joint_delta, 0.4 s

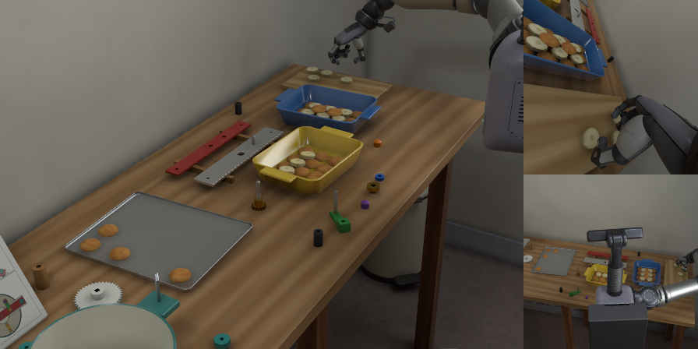R joints 121 81 51 72 -57 -54 -45, 500 -466 69, 0 0 -100, 91 41 0, 23, tips 14 14 90, 14 64 91, 6 36 62, -8 34 55. Torso joints 747. Base. Camera 131 1431 822, 27 -83 -49, -95 -30 -3

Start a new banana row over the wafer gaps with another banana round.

R471490492475536521466500t500501500i500499500m500500500r500500500
